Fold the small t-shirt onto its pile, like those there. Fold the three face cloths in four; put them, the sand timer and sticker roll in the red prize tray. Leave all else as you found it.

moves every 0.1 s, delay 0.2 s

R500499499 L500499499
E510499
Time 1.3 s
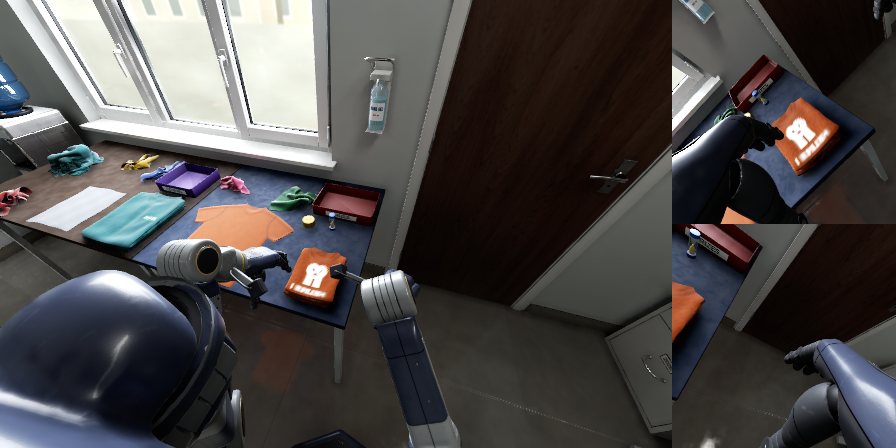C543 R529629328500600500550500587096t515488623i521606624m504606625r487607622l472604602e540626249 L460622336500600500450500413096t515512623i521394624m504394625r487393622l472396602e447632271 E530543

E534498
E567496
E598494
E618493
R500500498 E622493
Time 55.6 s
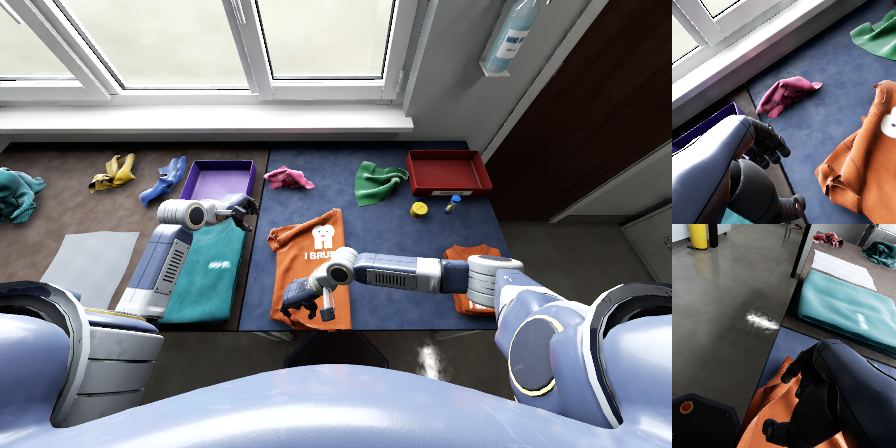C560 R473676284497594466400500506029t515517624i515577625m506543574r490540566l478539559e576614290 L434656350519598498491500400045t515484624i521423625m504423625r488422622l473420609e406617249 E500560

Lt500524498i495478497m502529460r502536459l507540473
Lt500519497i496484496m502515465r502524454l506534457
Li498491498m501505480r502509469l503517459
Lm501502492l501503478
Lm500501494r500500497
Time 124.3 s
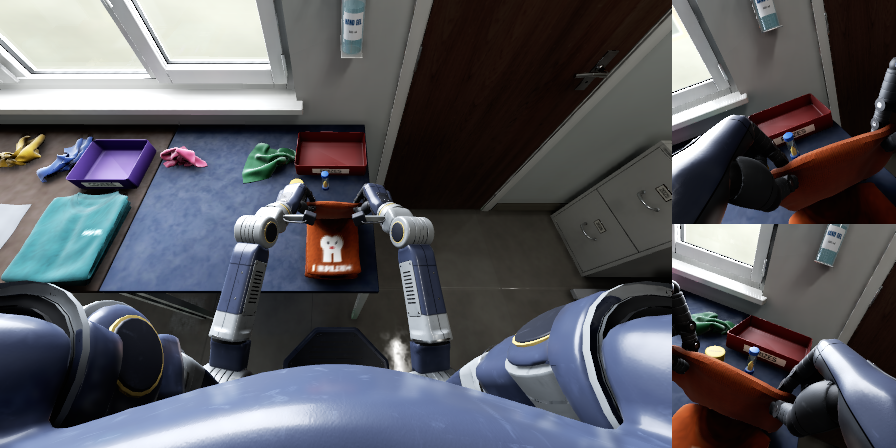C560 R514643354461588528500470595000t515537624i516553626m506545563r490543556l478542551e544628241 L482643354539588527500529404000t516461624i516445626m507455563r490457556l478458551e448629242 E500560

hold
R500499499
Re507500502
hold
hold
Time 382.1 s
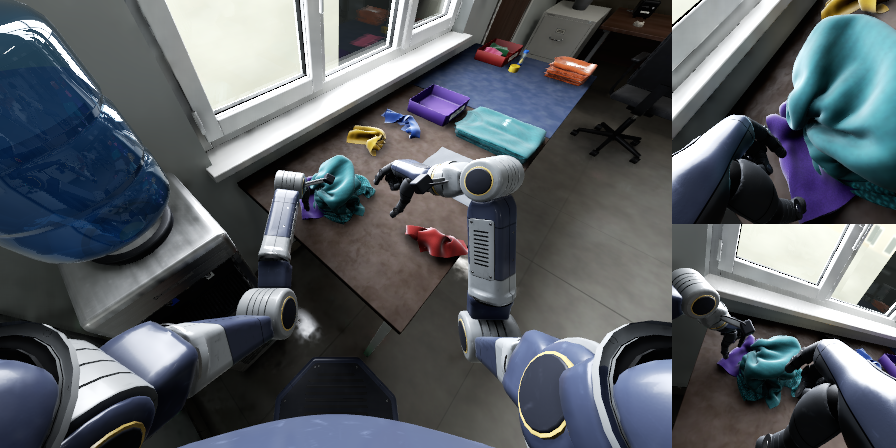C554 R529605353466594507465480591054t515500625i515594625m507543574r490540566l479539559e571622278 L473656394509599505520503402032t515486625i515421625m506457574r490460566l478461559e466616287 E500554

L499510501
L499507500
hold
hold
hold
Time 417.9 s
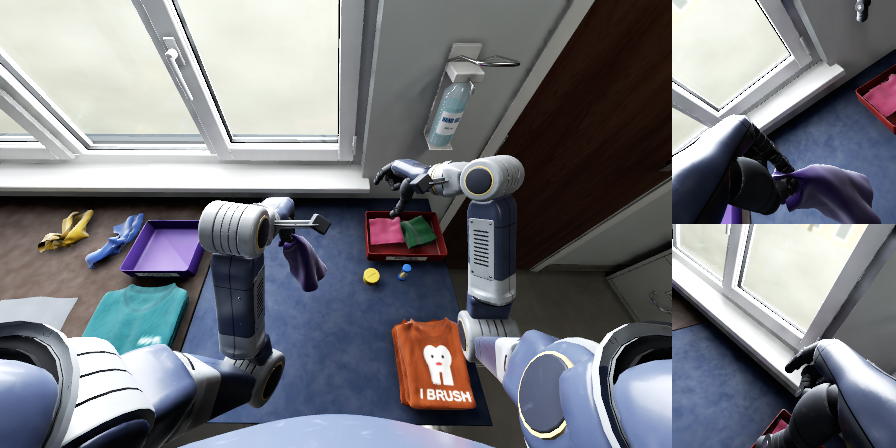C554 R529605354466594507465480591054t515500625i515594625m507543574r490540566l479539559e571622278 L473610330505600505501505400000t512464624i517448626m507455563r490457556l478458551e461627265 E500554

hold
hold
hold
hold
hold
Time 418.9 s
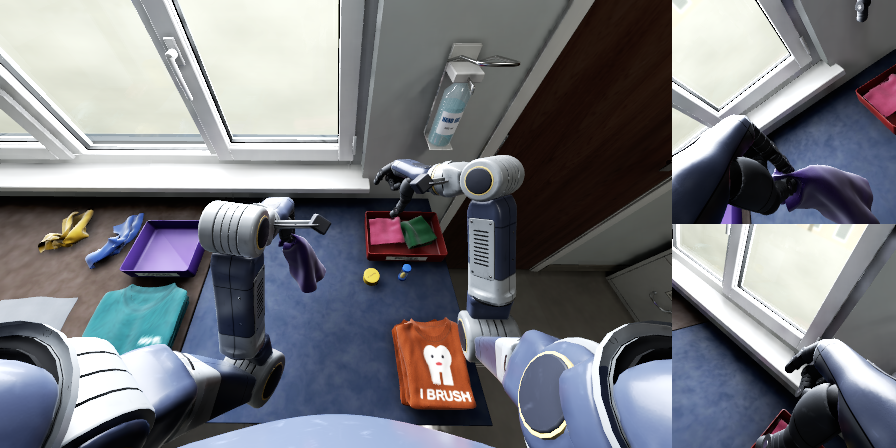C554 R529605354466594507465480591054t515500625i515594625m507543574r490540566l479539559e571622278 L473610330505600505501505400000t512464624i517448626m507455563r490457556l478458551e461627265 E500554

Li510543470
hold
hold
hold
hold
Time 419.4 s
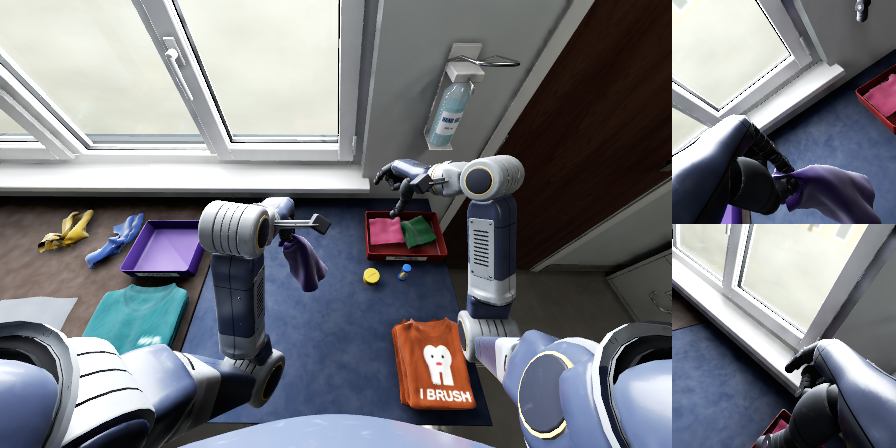C554 R529605354466594507465480591054t515500625i515594625m507543574r490540566l479539559e571622278 L473610330505600505501505400000t512464624i517448626m507455563r490457556l478458551e461627265 E500554

hold
hold
R499501498500500501500t500501500i500498500 L499500499500498500500
R499504497499500502500t500509500i500490500 L498500500500495500500
R500507497499501502500t500511500i500488500 L496500501500492499500
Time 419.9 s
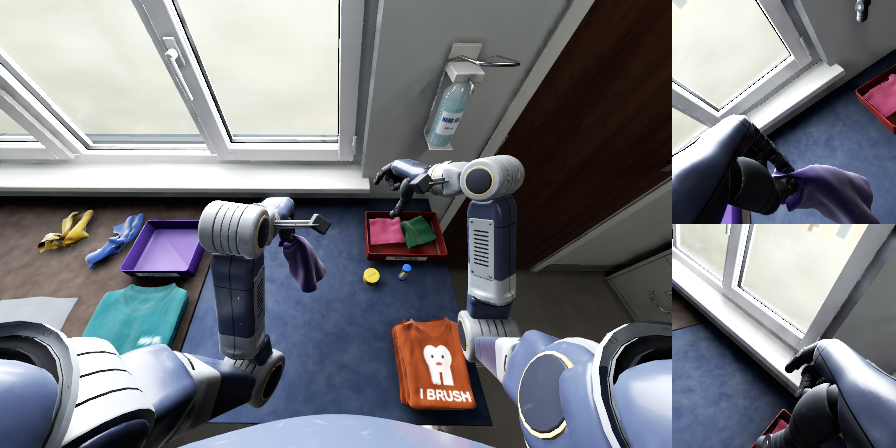C554 R529605353466594507465480591054t515500625i515594625m507543574r490540566l479539559e571622278 L473610330505600505502505400000t512464624i517448626m507455563r490457556l478458551e461627265 E500554

R500509496498501503500t500511500i500488500 L496500502500490499500
R499510495498501504500t500510500i500488500 L495500503500487499500
R499513495497502505500t500510500i500489500 L494500503500485499500
R498514495497502505500t500509500i500495500 L493500503500484499500
R498514495497501505500t500499500 L493500504501483499500
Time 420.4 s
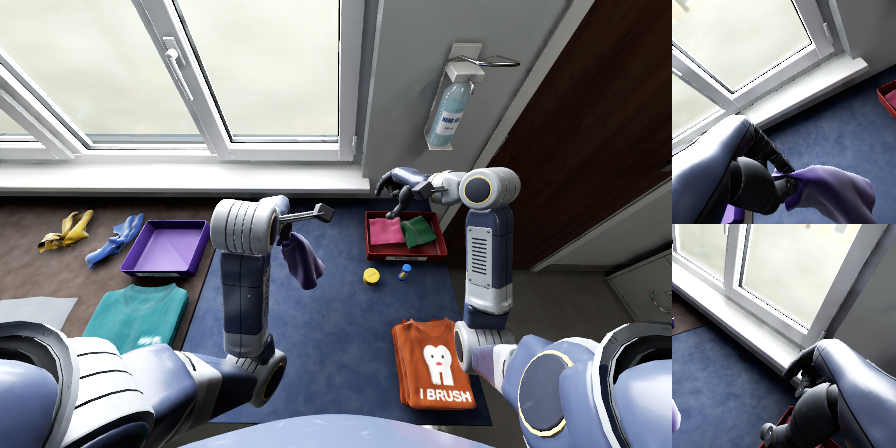C554 R528610352460592505468481593032t515513625i515577626m507543574r490540566l479539559e569624274 L471611331505600506521504402000t512464624i517448626m507455563r490457556l478458551e461627265 E500554

R498513495497501505500t501509499i502487498m500500499r500500499 L493501504501483499500
R498513495497502505500t500502500i500497500m500500501r500501500 L493501503500484499500
R498513495498502505500t501511498i501490498m499500500r500500499 L493501503500484499500
R497514495498501505500t499500500i499505501m500500501r500500501 L494500504500483499500
R497514494497501505500r500499500 L494501504500483499500
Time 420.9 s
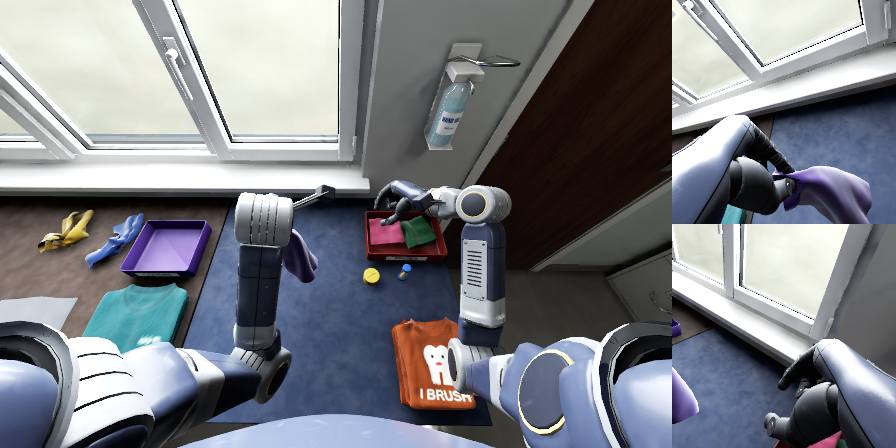C554 R527618350451587501472484595018t515522624i516567625m507543574r490540566l479539559e565627266 L468611334505600508550504413000t511463623i517449626m507455563r490457556l478458551e463626266 E500554

R497513494497501504500r500500501 L493501503500484499500
R497513495497502504500r500500499 L493500503500484498500
R497513495497502505500 L493501503500484498500t511459477e512495504
R497513495497501505500 L493501503500484499500e517494502
R497512495497501505500 L494501503500484499500e517493502
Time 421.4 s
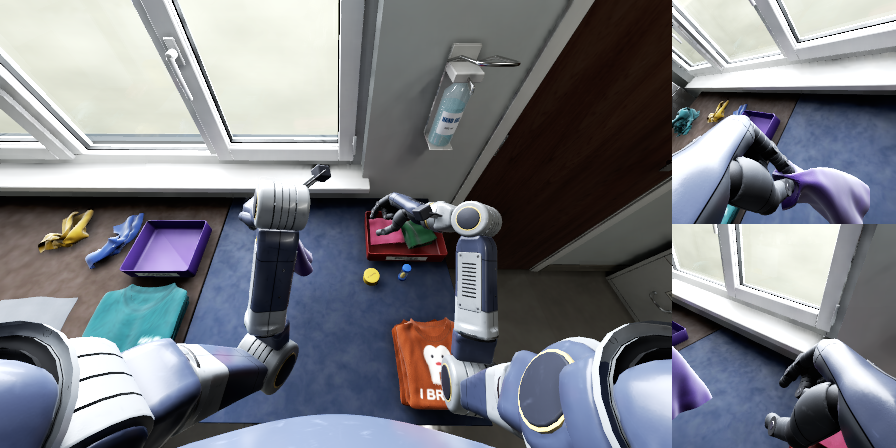C554 R525625347444583498476487596020t515523624i515571626m507543574r490540566l479539559e560629259 L464612337505599509575502433000t510463623i517449625m507455563r490457556l478458551e467624270 E500554

R497512495497502505500 L494500503500484499500e517492503
R496513494497502505500 L494500503500484499500e516492503
R495513494498502505500 L494501503501484499500e515492504
R495512494498502505500 L493501503501483500500e514492504
R496512494498502505500 L493500503501483500500e513491505
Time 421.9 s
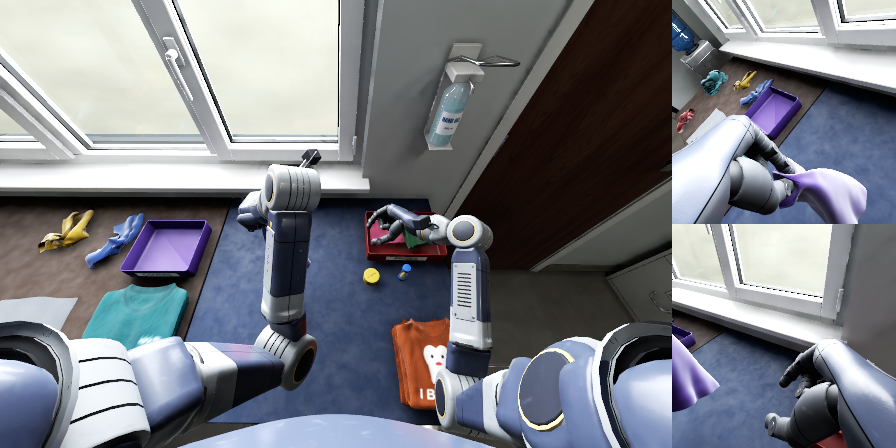C554 R523633345436576495480490598020t515522624i515571626m507543574r490540566l479539559e557630253 L461613339505599511591500459000t509462623i517449625m507455563r490457556l478458551e476621271 E500554

R496512495499502505500 L494500502501484500500e513491505
R495513494499502505500 L494501502501484501500t512460477e513491505
R495512494498503505500 L494501503501484501500e512491506
R494512494498502505500 L494501503501484500500e512489507
R494512495498502505500 L494501502501484500500e512489507
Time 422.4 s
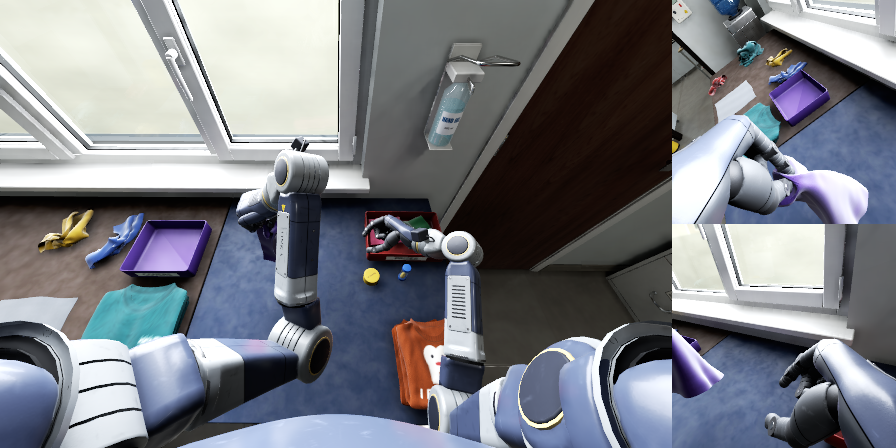C554 R521639342428569495485491598020t515522624i515571626m507543574r490540566l479539559e552630247 L458613341500599514599501490000t508462623i517450625m507455563r490457556l478458551e483616273 E500554

R494512495498502505500 L494500502502484500500e512488507
R493512494498503505500 L494500502502483500500i509541471e512487508
R493511494498503505500 L494501503501484500500e512486509
R493511494499502505500 L494501503501484501500e511486510
R492512494499502505500 L494500502501484501500e510485510
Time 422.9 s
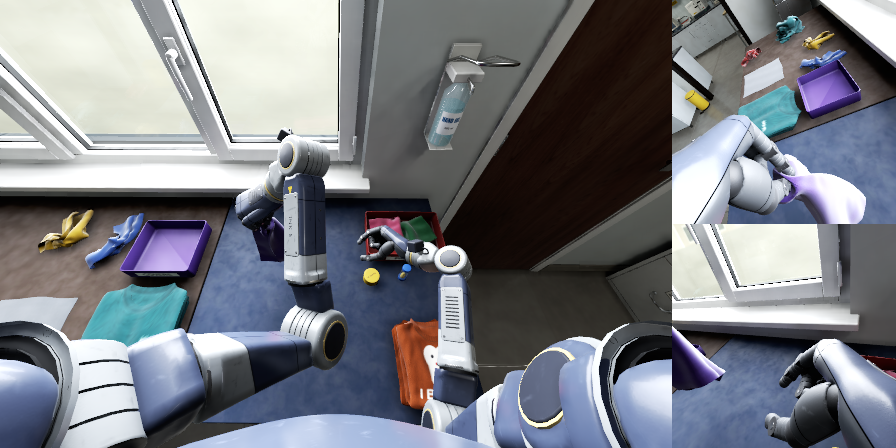C554 R517646340421562496490494599020t515522624i515571626m507543574r490540566l479539559e548630241 L454614343496599515598501521000t506461622i517450625m507455563r490457556l478458551e490610277 E500554

R492512494498503505500 L494500502501484500500e509484511
R492511494498502505500 L494501502502484500500t515463479e509483512
R492511494498502505500 L494501502502483500500t518469482i507527478e509482512
R491511494498502505500 L494501502501483500500t510483491i502508493e507481513
R491511494499503505500 L494501502501484500500t510484492e506481513
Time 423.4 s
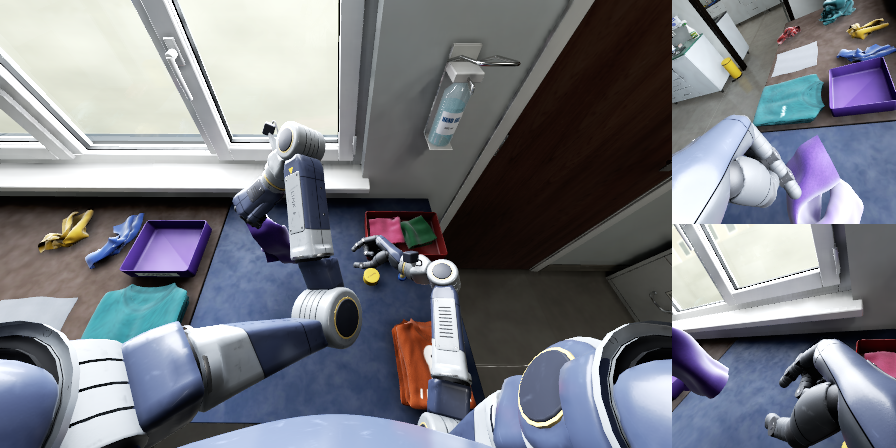C554 R513652337416554497495497600020t515522624i515571626m507543574r490540566l479539559e545629237 L451614345490598515586501550000t509441613i523478609m507453562r490457556l478458551e495601282 E500554

R492510494499502504500 L494501502501486500500e504483512
R494508495499502503500 L495500501501489500500i501507495e503486510
R495505497499501503500 L497499500501492500500t508484490e502489508
R496503497499501502500 L498500500501494500500i502508493m500502500
R498501498 Lt507490495i502506495m500501499r499499498l500499498
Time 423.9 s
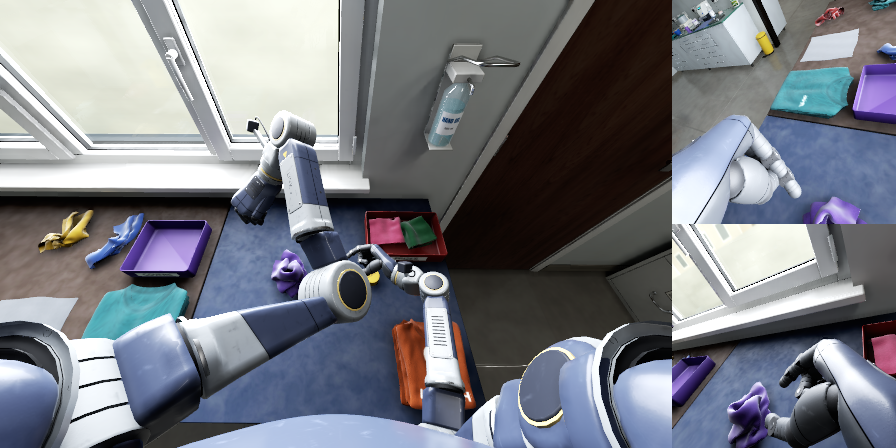C554 R509658335412547500499499600020t515522624i515571626m507543574r490540566l479539559e542628233 L448615346486598514570500571000t511440614i522475612m506452563r490457556l478458551e498592289 E500554

L499500499500499500500t505498499i501499501m500499498
Lt504505503i499490507m500499498r500499498
Lt503511505i498484510m500499498r500499498l500499498
Lt502518507i497478511m500501498l500500499
Li498480510m500503500r500500502l501501502
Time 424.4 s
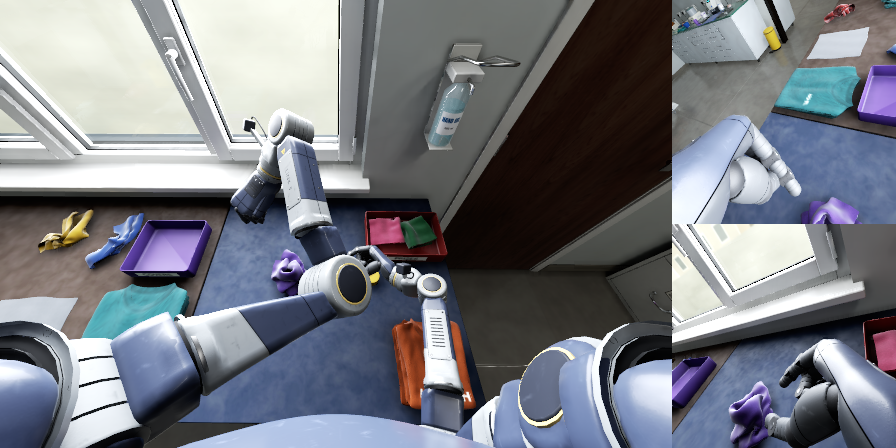C554 R509658334411546500500500600020t515522624i515571626m507543574r490540566l479539559e542628232 L448615347485598513567500574000t511442615i521473614m506451563r490457554l478457549e498591290 E500554

Lt503514505i500485507m500504502r500501504l501502504
R499499498 L499499498m500503504r500502505l501502505
Lm500502504r500501504l501502504
Li501492503r500501503
R499500499 Lt503506502m500501502
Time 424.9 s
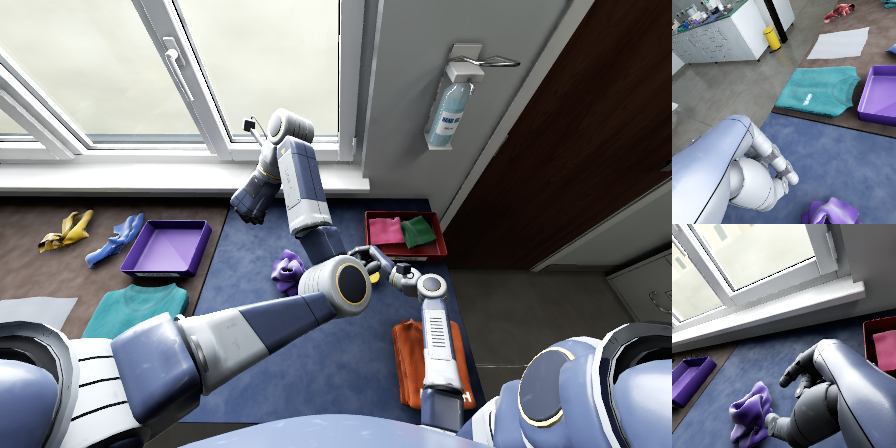C554 R508658334411546500500500600020t515522624i515571626m507543574r490540566l479539559e542628232 L448615346486598513567500574000t509454620i519459622m506455565r490458558l478459552e498591290 E500554

hold
Li501493503
hold
Lt502505501r500500501l500500501
Li501495502
Li501497501
Lt502495498i502506498m500500501
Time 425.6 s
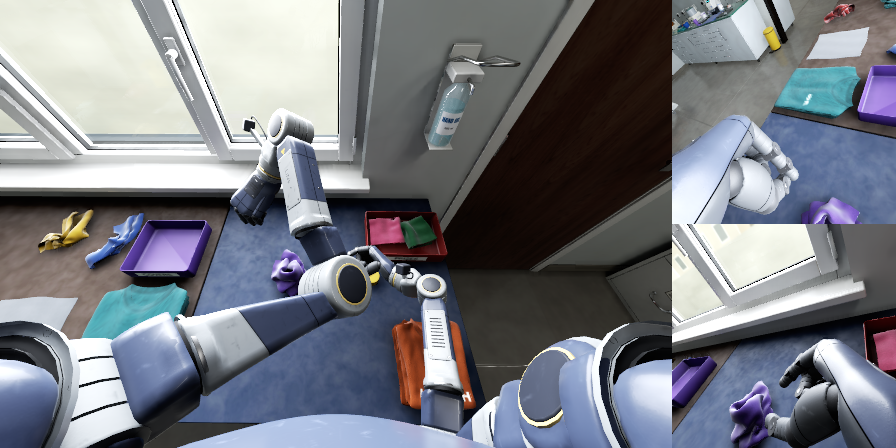C554 R508658334411546500500500600020t515522624i515571626m507543574r490540566l479539559e542628232 L448615346486598513567500574000t509457621i521454624m506456568r490459560l479460554e498591290 E500554

Lt501507502i498496501m500500507r500501505l501501505
Lt501506502
Lt501506503m500500505
Li498497501l500500501
Lt502499501i499499500r500500501
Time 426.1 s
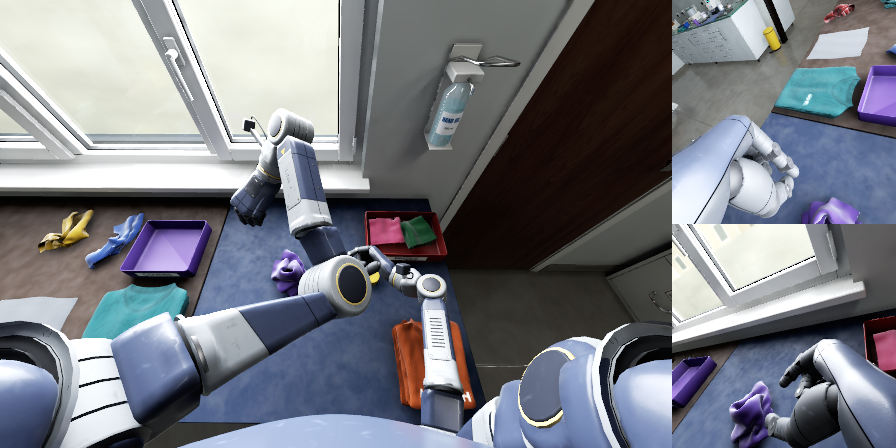C554 R508658334411546500500500600020t515522624i515571626m507543574r490540566l479539559e542628232 L448615346486598513567500574000t511463622i521450625m506457573r490460564l479461559e498591290 E500554

Lt502498500
Lt502497501i499500500
Li499500500
Lt501497501
Lt500496500
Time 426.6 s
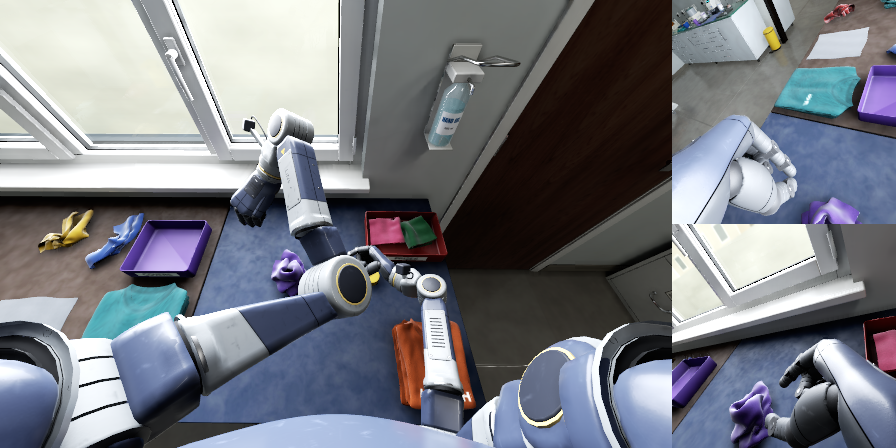C554 R508658334411546500500500600020t515522624i515571626m507543574r490540566l479539559e542628232 L448615346486598513567500574000t514463624i518448626m506457574r490460566l479461560e498591290 E500554

Lt501495498i500506498
Lt503478491i504523490m500500498r500500498l500500498
Lt506465481i507537478m500500497r500500497
Lt505471485i507530483m500500497l501500497
R499499499t501499500i500501500 L499500499500501500500t505475487i506523487l501500499e502498499
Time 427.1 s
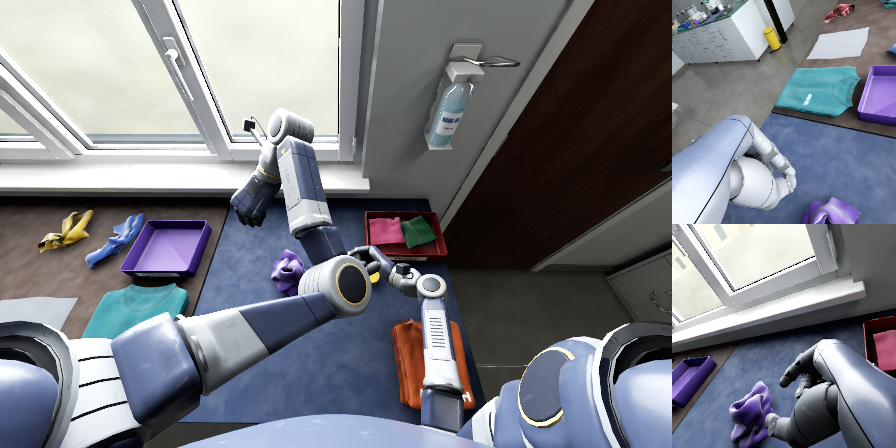C554 R508658334411546500500500600020t515522624i515571626m507543574r490540566l479539559e542628232 L448615346486598513567500574000t513459624i517451625m506457573r490460565l479461559e498591290 E500554

R498499500500500499500 L497500499500503500500t505493495i502504497m500500501r500500501l501500500e504497497
R497498500500500498500t500499500 L495499498501506501500t504514500i499480502m500500503r500500502l500500502e504500495
R496498501500500497500 L494499498501509501500t503521501i499476502e503504493
R494498501500500497500 L492500498501511500500i499478502r500500502
R492497502501500496500 L489500497501514500500i499489500l500500501
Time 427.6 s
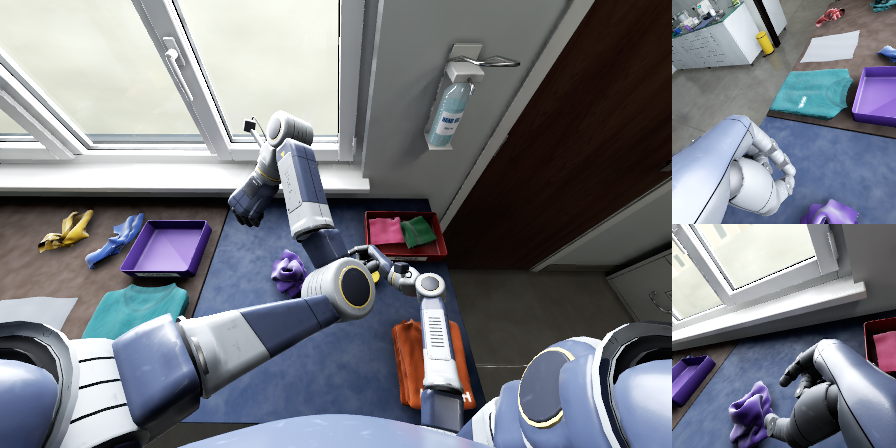C554 R508658335412547500500500600021t515522624i515572626m507543574r490540566l479539559e542628232 L447615346486598515572500569000t513463622i518445625m506457573r490460565l479461558e500590289 E500554

R491497502500500495500 L488499497502516501500t500504501
R491497502500500495500 L488499498502516501500t501500501i499500500
R491497502500500495500 L488500498502516500500i499501500
R491497502500500495500 L488500497501516500500
R491497502500500495500 L488500497501515501500
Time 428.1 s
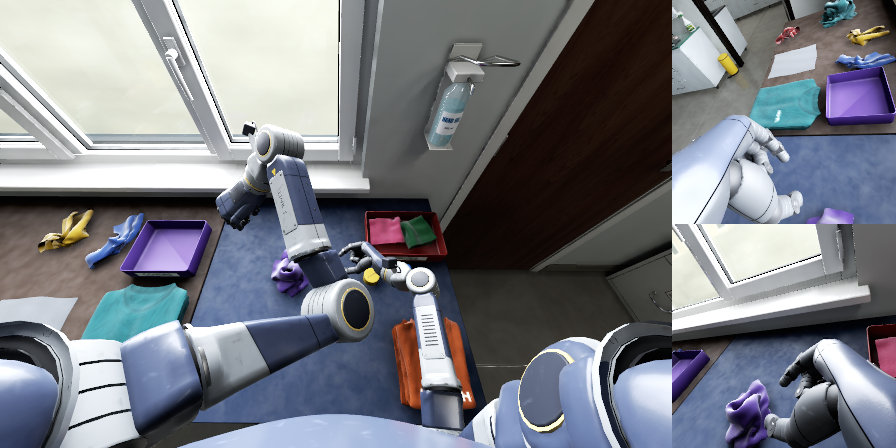C554 R504657336416555500500500600021t515522624i515572626m507543574r490540566l479539559e543628233 L441615346490597521588499547021t514478624i516428626m506457574r490460566l479461560e499596283 E500554

R491497502500500495500 L488500497502515501500
R490498502501500495500 L488500497502516500500e497509490
R490498502501500495500 L488499497502516500500i499501500e497508492
R490497502500500495500 L488499497502516501500e495509493
R490497502500500495500 L488500497501516501500
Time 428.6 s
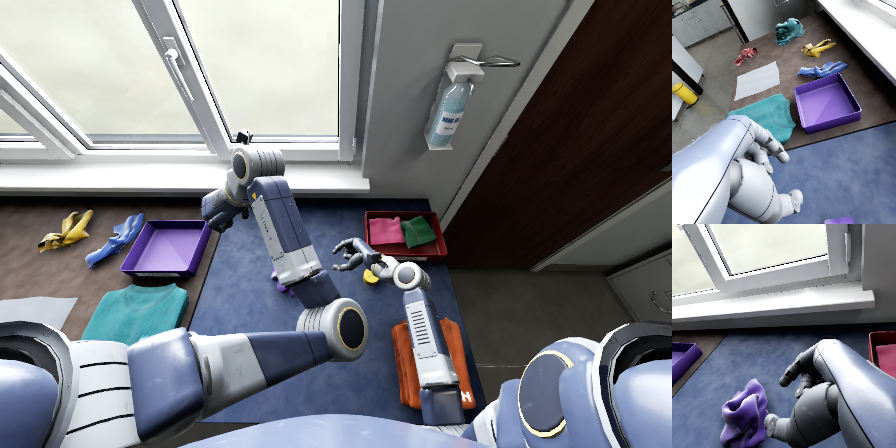C554 R499656338422562500499500600021t515522624i515572626m507543574r490540566l479539559e546629234 L435615345497597525598498518020t514478624i516428626m506457574r490460566l479461560e497603277 E500554

R490498502500500495500 L487500498501515501500t501499500
R490498502500500495500 L487500498502515501500
R489498502500500495500 L487500497502516500500
R489498502501500495500 L487499496502516500500
R489498502501500495500 L487500497502515500500
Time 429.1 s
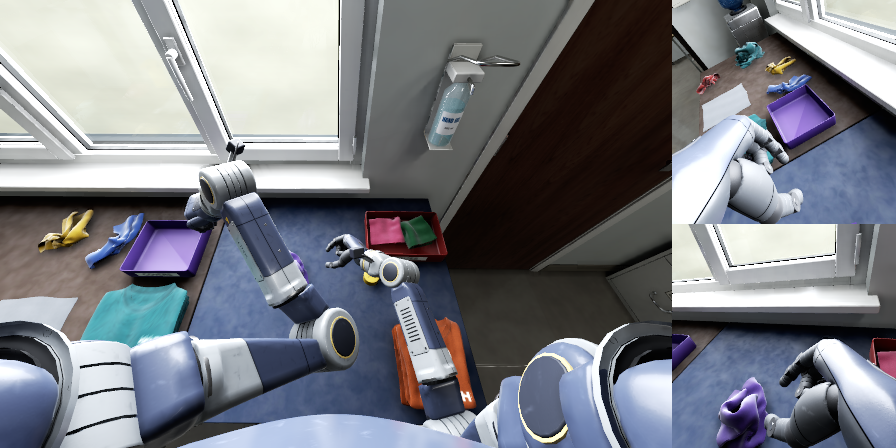C554 R494655340428569499499500600021t515522624i515572626m507543574r490540566l479539559e549629237 L429615345504596528599500488019t515477624i515429626m506457574r490460566l479461560e494608274 E500554

R489498502500500495500 L487500497503515498500
R489498502500500495500 L486501496505515496500
R489498502500500495500 L485501496505514495500
R488498501500500495500 L486501496505514496500
R488498502501500495500 L486501495505515496500
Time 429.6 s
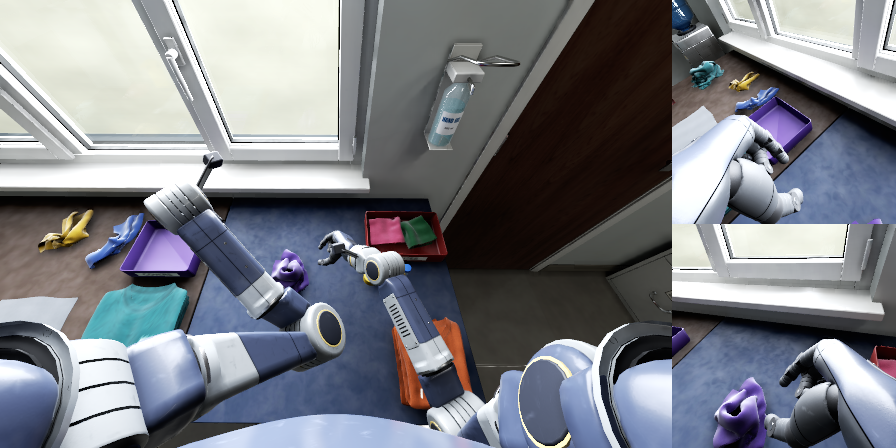C554 R488655341435576500499500600021t515522624i515572626m507543574r490540566l479539559e553630243 L422616344516594531592498460019t515477624i515429626m506457574r490460566l479461560e488611276 E500554

R488498502501500495500 L485502495504515495500e483499521
R488498502500501495500 L485502496504515495500e481497524
R488498502500500495500 L486502496505515496500
R488498501500500495500 L486503496505515496500
R487498501501500495500 L485503495505514495500
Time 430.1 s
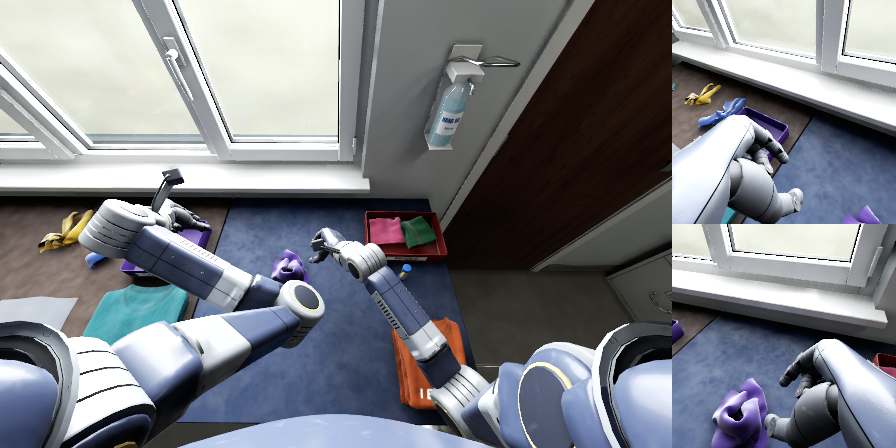C554 R481654343443582500500499600021t515522624i515572626m507543574r490540566l479539559e557630253 L414617342533589531576495436019t515477624i515429626m506457574r490460566l479461560e479612286 E500554

R487498501501500495500e504496524 L485503495505514495500
R488498502500500495500 L486503496505515496500
R488498502500500496500 L486503497505515496500
R487498502500500496500 L486503497504514496500
R487498502500500495500 L487503498504514496500
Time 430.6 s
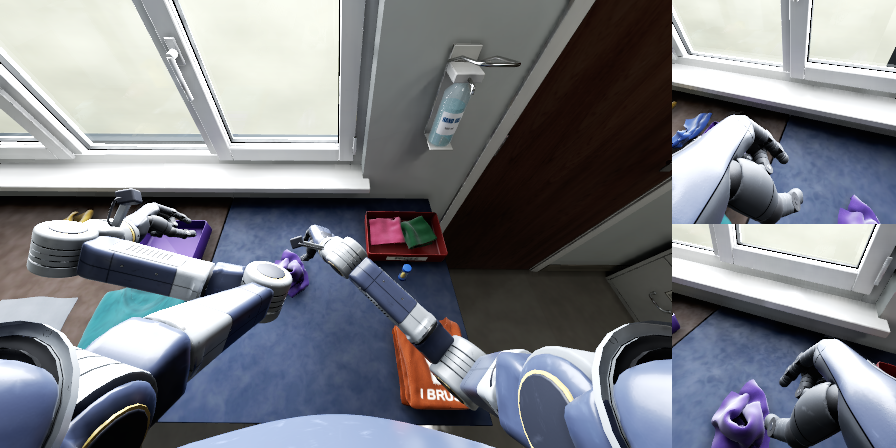C554 R475654344451587501500499600021t515522624i515572626m507543574r490540566l479539559e559628265 L407619340548583528555496416019t515477624i515429626m506457574r490460566l479461560e464611297 E500554

R487498502501500495500 L486502499505514496500e464505499
R487498501501500495500 L486502499505515496500e456520479
R486498501500500495500 L488504499503515495500e453524467
R486497501500500495500 L489505500501514493500e454516468
R486498502501500495500 L489505501500514493500e457507475
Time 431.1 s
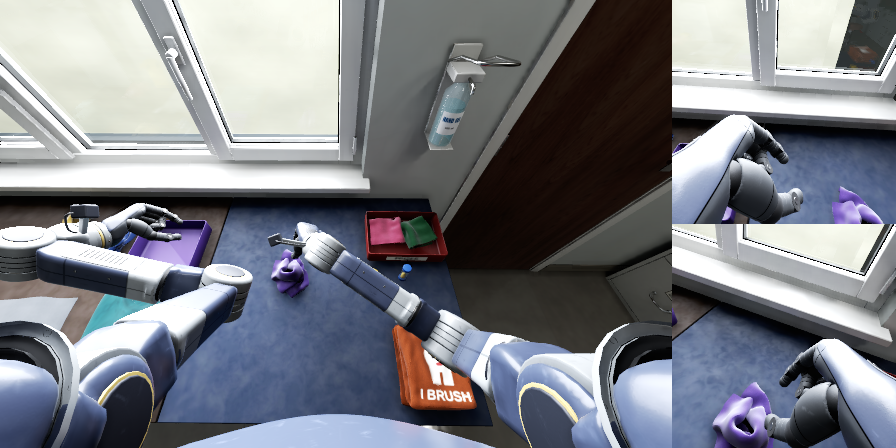C554 R467653346459591502500498600021t515522624i515572626m507543574r490540566l479539559e556625276 L400620339561577518529500404019t515477624i515429626m506457574r490460566l479461560e444613296 E500554

R487499502501500495500 L490505502500514493500e460500482
R487499502500500496500 L490505504500514493500e463494488
R487498502500500496500 L489505504500514494500e465489493
R486498502500500495500 L489505504500513494500e466485496
R486498501500500495500 L490505505500514494500e468480500
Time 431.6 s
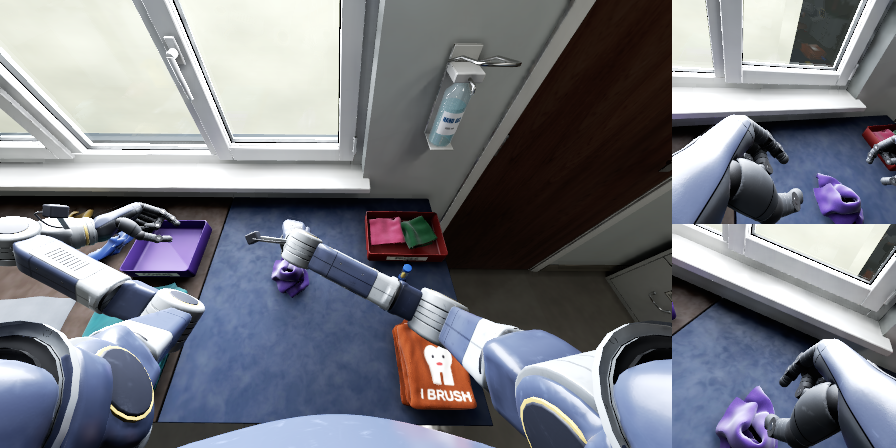C554 R460653347467594502500498600021t515522624i515572626m507543574r490540566l479539559e549620287 L394623340573568499501497400019t515477624i515429626m506457574r490460566l479461560e421616284 E500554

R487498501501500496500 L490506505500514494500e469475505
R487499501501500496500 L490506506500514494500
R488499501500500496500 L491506505500513494500
R490499501500500497500 L493505505500511496500
R493499501500500497500 L496503503500508497500
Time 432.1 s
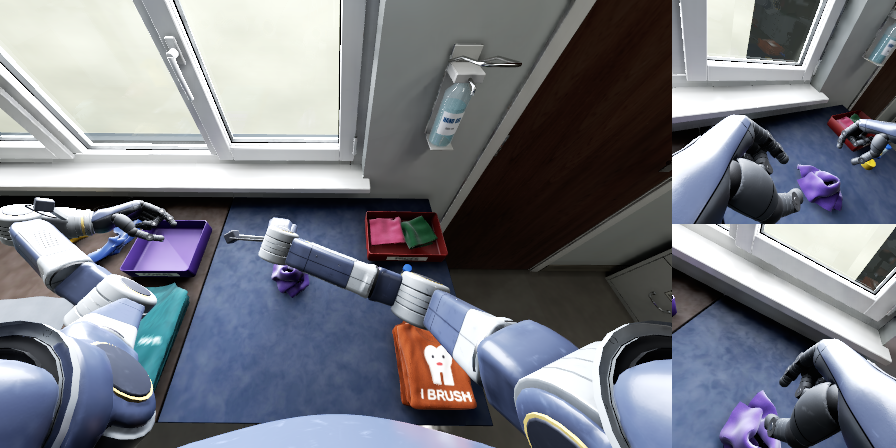C554 R452653349476597503499497600021t515522624i515572626m507543574r490540566l479539559e541615294 L388626343578559478473499404019t515477624i515429626m506457574r490460566l479461560e403604286 E500554

R495498500 L499501500500505498500
R497498499501500499500
hold
hold
hold
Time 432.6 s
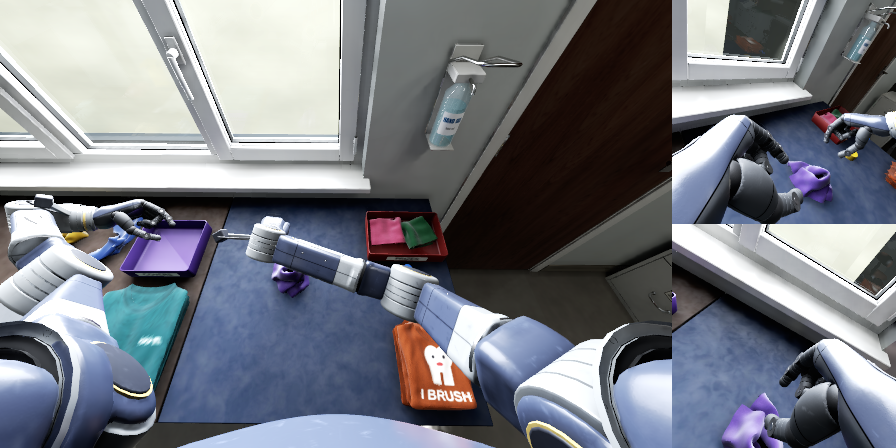C554 R449653349480598503499497600021t515522624i515572626m507543574r490540566l479539559e535611296 L386628344578555469463500407019t515477624i515429626m506457574r490460566l479461560e393586290 E500554

R500499499
hold
R501503499e499502502 L502503498e497497502
R501511499e499510502 L503510498e497504502
R501518499e499516501 L503517498e497511501
R501522499e499519500 L502522498e499516500
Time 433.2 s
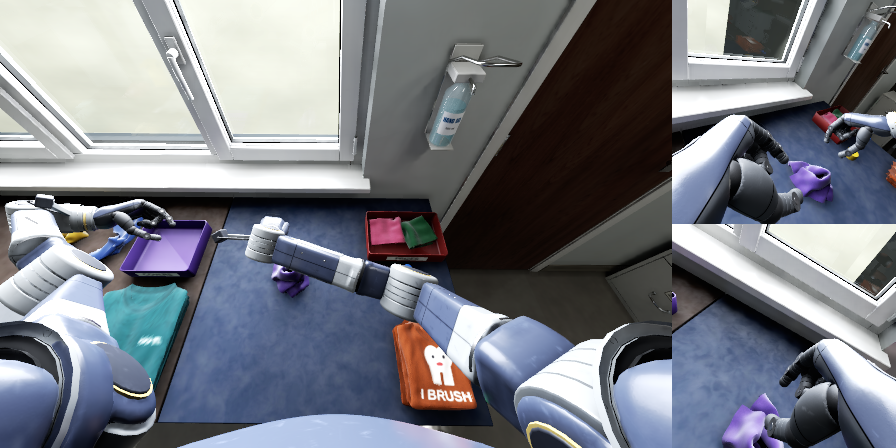C554 R449653349480598503499497600021t515522624i515572626m507543574r490540566l479539559e535611296 L386628344578555469463500407019t515477624i515429626m506457574r490460566l479461560e393586291 E500554

R501523499e499520500 L502522498500500500500e499519500
R501521499e499521500 L502520498e500520500
R502520499e499521500 L502520498e500520501
R502520499e499521501 L502520498e500520501
R501517499e499520502 L502516499e499518501
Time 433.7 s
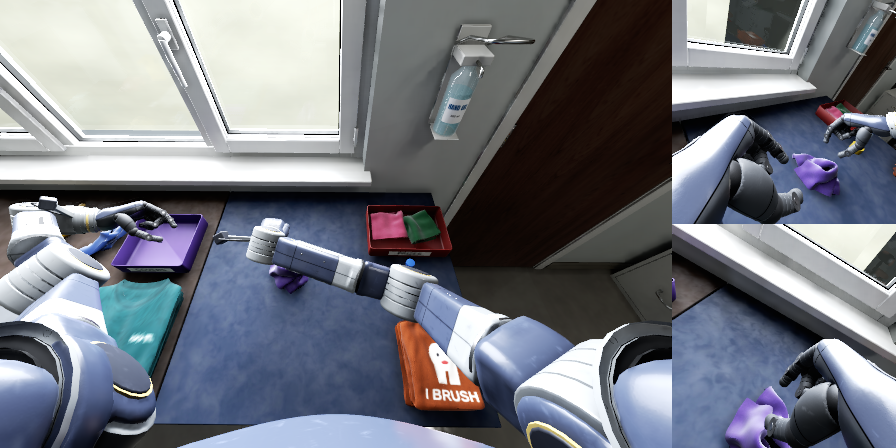C554 R449654349480598503499497600021t515522624i515572626m507543574r490540566l479539559e535611296 L386630344578555469463500407019t515477624i515429626m506457574r490460566l479461560e393585290 E500554

R501509499e498513502 L502508499e500514501
R501502499
hold
hold
hold
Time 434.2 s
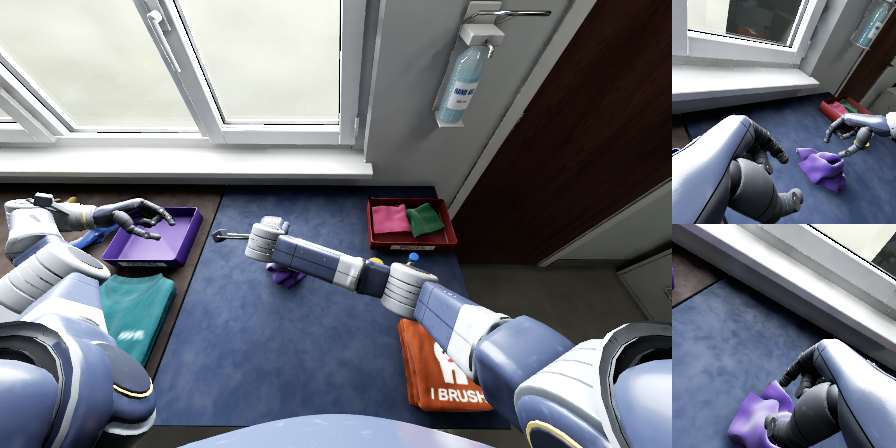C554 R449652349480598503499497600021t515522624i515572626m507543574r490540566l479539559e535611296 L386628344578555469463500407019t515477624i515429626m506457574r490460566l479461560e393585291 E500554

hold
R499504500t500498500i500502500
R497508500500500499500
R496512501500500498500
R495516502500501497500
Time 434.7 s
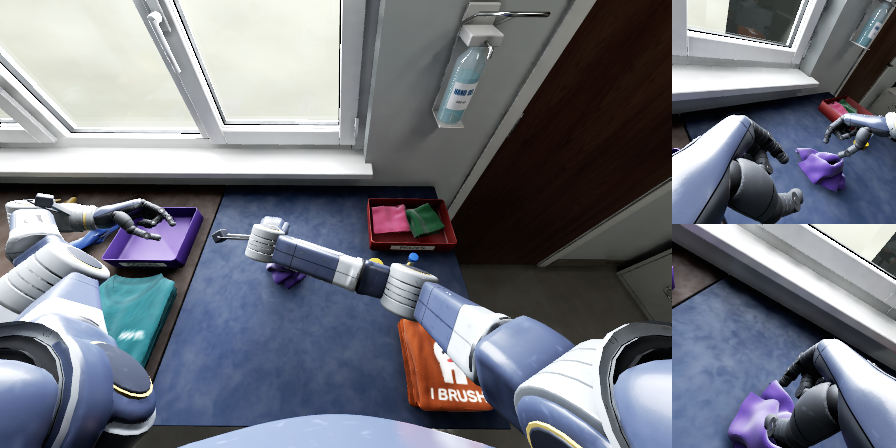C554 R448653349480598503499497600021t515521624i515572626m507543574r490540566l479539559e535611296 L386628344578555469463500407019t515477624i515429626m506457574r490460566l479461560e393585291 E500554

R494522502500501497500
R495526502500500497500
R497528502500500497500
R499528501500500498500
R501524500500500499500
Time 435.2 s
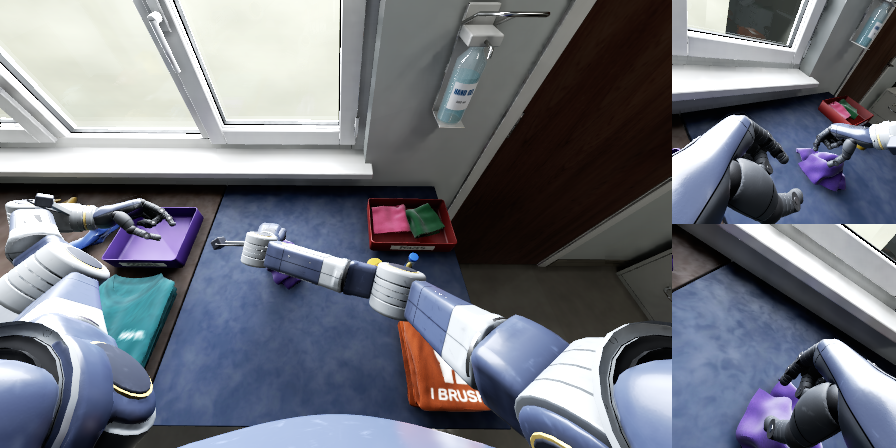C554 R445664351486599503500497600024t515520624i515574626m507543574r490540566l479539559e528609296 L386628344578555469463500407019t515477624i515429626m506457574r490460566l479461560e393585291 E500554

R502519500
R502514500
R502510499
hold
hold
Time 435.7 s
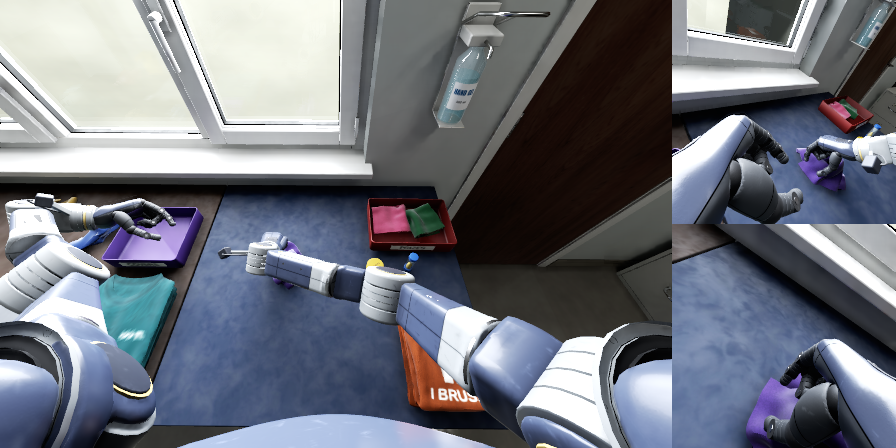C554 R445676352488599502500497600024t515520624i515574626m507543574r490540566l479539559e523608294 L386628344578555469463500407019t515477624i515429626m506457574r490460566l479461560e393585291 E500554

R501499499
hold
R501500499
R501501499
R501502499
R501504499
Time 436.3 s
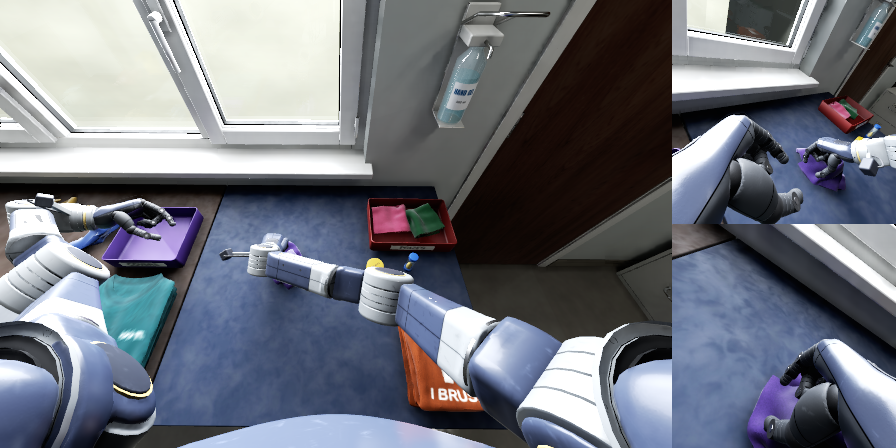C554 R445678352488599503500497600024t515520624i515574626m507543574r490540566l479539559e523608294 L386628344578555469463500407019t515477624i515429626m506457574r490460566l479461560e393585291 E500554

R502507499
R502506499
R502503499
R501501499501500500500
Rt500499500
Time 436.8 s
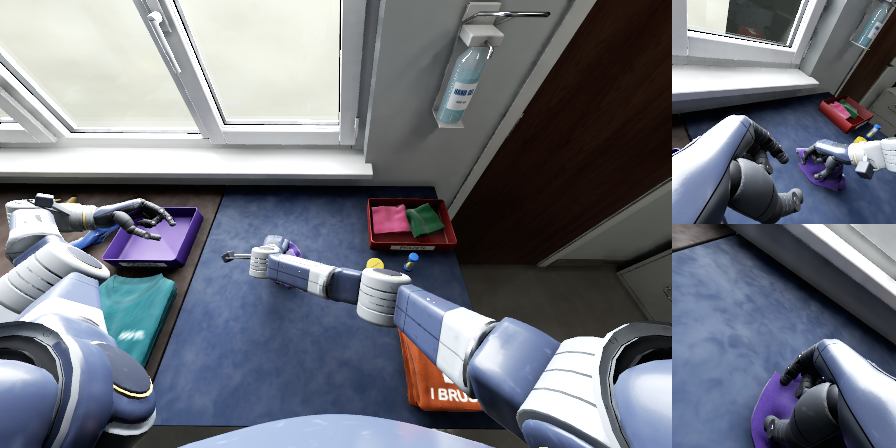C554 R446681352488599502500497600024t515520624i515574626m507543574r490540566l479539559e522608293 L386628344578555469463500407019t515477624i515429626m506457574r490460566l479461560e393585291 E500554

hold
hold
R501501500i499501499
hold
R501501499
Ri500501500
